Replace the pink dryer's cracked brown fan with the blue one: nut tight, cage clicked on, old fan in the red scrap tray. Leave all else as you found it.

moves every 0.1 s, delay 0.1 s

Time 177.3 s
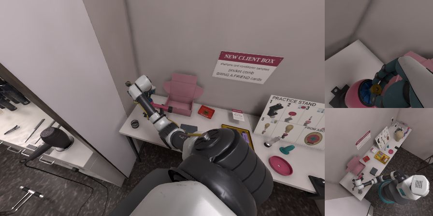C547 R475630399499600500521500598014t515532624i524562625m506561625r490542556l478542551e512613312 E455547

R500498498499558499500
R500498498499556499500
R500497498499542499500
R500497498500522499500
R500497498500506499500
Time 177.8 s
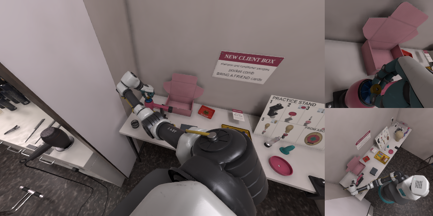C547 R475630399500600500587500550014t515532624i524561625m506561625r490543556l478542551e493599317 E455547

hold
hold
R500498498t502510497i499495498m500496498
R500498498500496500500t500502500i500499500m500499500
R500498498500479500500t500498500i500502500m500502500
R501498498500460500500t500496500i500504500m500503500
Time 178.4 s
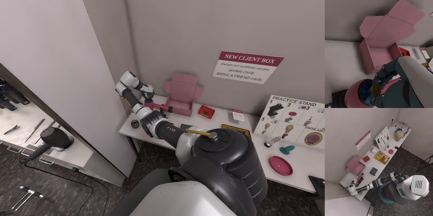C547 R475630399500600500587500549015t515532624i524562625m506561625r490543556l478542551e492598317 E455547

R501499498500447500500t500496500i500504500m500505500
R501498499500442500500
R500498499501441500500t500498500m500503500r500499502l500499501
R500498499501442501500i500501500r500498506l501498505
R499499498500441501500r500499505l500499504
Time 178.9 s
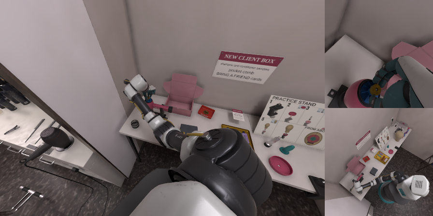C547 R475630399500600500524500597024t515527624i524566625m506566625r490543556l478542551e508612312 E455547

R500498498500442500500m500501500r500499503l500499503
R500498498500441500500r500498504l501498503
R500498498500441500500l501498503
R500498499499442501500
R500498499499443501500r500500502l500500502
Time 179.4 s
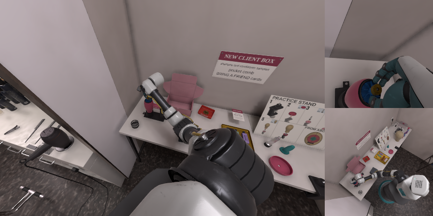C547 R475630399501600500441500581026t515527624i524567625m506567625r490540563l478539556e531610319 E455547

R500497499499445501500
R500497499500446501500r500501501
R500497500500452501500r500501501l501501501
R499498499500461501500
R499498498500467500500
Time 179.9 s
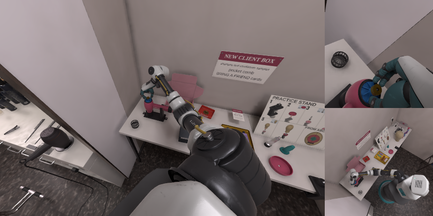C547 R475630399500600500400500494026t515526624i524567625m506567625r490540566l479538559e527596331 E455547

R500498498500470500500
R501497497500477500500
hold
hold
hold
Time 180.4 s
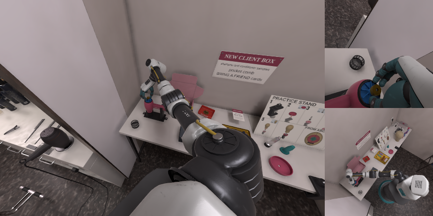C547 R475630399499600500412499453026t515526624i524567625m506567625r490540566l479539560e514582337 E455547

Rt500501500i500499500m500499500
Rt500505500i500495500m500496500
hold
Rt500505500i500495500m500495500
Rt500502500i500495500m500495500
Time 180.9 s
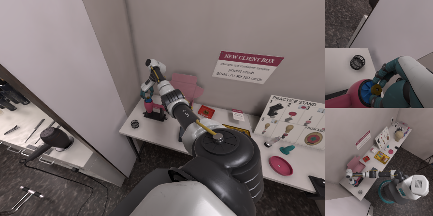C547 R475630399500600500412500453019t515530624i524563625m506564625r490540566l479539560e513582337 E455547

Rt500499500i500495500
Ri499500500m500498500
R500498498t501508498i499497499m500498499r500500499
R500498498500502500500t501515496i499495498m500496498r500500497l500500498
R500498498500512500500t502519494i499492497m500494497
R501498498501522500500t501517495r500500497l501500497
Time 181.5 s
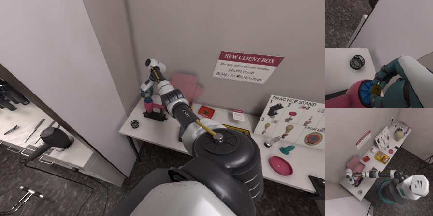C547 R475630399500600500411500454015t515531624i524561626m506561625r490540565l479539559e513582337 E455547

R501498497501528500500i498492497m500493497r500500497
R500497497500532500500l501501497
R500498498499540500500t503515495r500500497
R500498498500548500500l500500498
R500498498500552500500r500501497l500500498
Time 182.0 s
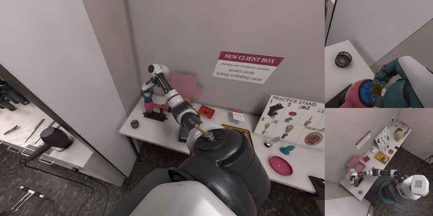C547 R475630399501600500400501499014t514532624i523560625m506561625r490540561l479540555e528597330 E455547

R499498497500555500500
R499498498500556501500
R499498498500558501500r500501498l500501498
R499498499500559500500
R499498499500559499500
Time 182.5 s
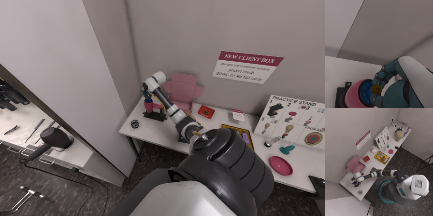C547 R474630399499600500438500578014t514532624i523561625m506561625r490541558l479540553e530611318 E455547

R500498498500559499500r499501499l500501499
R500498498500559499500
R500498498499559499500
R500497499499559499500
R500497499500558499500
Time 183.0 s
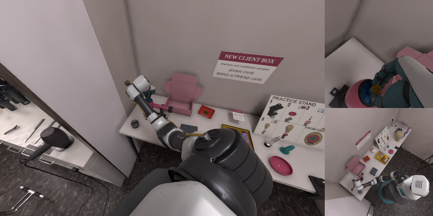C547 R475630399499600500531500595014t515532624i523561625m507561625r490542556l478542551e507612312 E455547

R500497498500556499500
R500497498500541499500
hold
R501497498501505500500
hold
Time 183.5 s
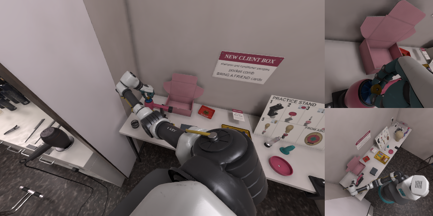C547 R475630399500600500587500548014t515532624i523561625m507561625r490542556l478542551e492598317 E455547

hold
Rt502510497i499495498m499495498
R500498499500496500500t500502500i500499500m500499500
R500498499500479500500t500498500i500502500m500502500
R500498498500460500500t500497500i500504500m501504500
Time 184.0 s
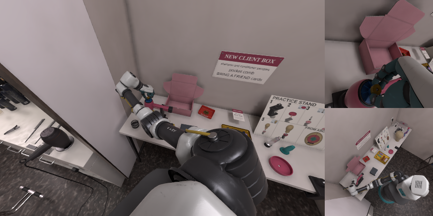C547 R475630399500600500587500549015t515531624i524561625m506561625r490542556l478542551e492598317 E455547

R500498498500447500500t500496500i500505500m500505500
R500498498500442500500
R501498499500441500500t500498500m500503500r500499502l500499502
R500499498500441500500r501497503l500499503
R500498499500441500500r500498506l501497504
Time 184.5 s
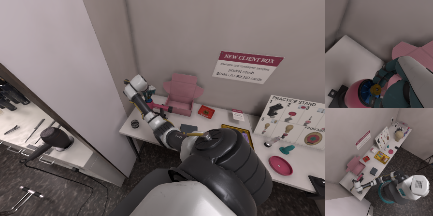C547 R475630399500600500524500597025t515527624i524567625m506566625r490542556l478541551e508612312 E455547

R499498498500441501500r500499504l501499505
R500498498500441501500r500500503
R500498498500441501500r500500502l500500503
R500498499500443501500r500500502
R500498499500444501500r500500502l500500502
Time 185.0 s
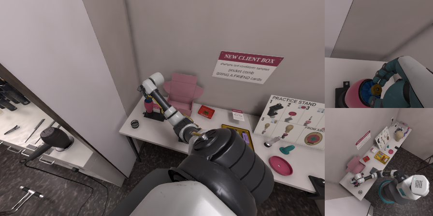C547 R475630399501600500432501574025t515527624i524567626m507567625r490540563l479539557e531610319 E455547

R500498499499445501500r500500502
R500498499499446500500r500500502
R499497499499453500500
R499497498500461501500
R500497498500468501500
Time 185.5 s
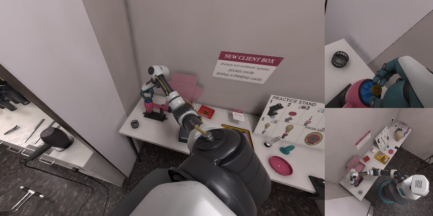C547 R475630399501600500400501493026t515527624i524567626m507567625r490540565l478539559e526596331 E455547

R501498498500470500500
R500497498500477500500
R499497497
hold
hold
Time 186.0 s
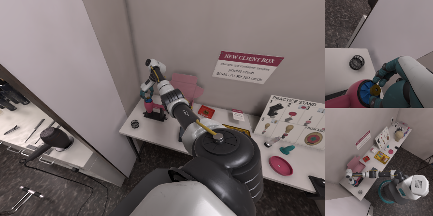C547 R474630399500600499412499453026t515527624i524567626m507567625r490540566l478539559e513581337 E455547

hold
Rt500505500i500495500m500495500
R501498497
Rt500505500i500494500m500495500
Rt500499500i500494500m500495500
